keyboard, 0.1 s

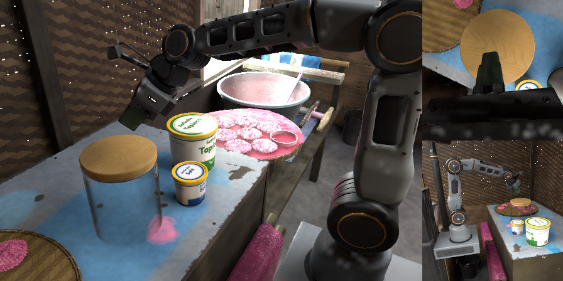R -160 306 603, -63 77 -3, -5 -1 100, 0. Camera 583, 1 50 86, 100 -1 0

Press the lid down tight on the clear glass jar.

> a1
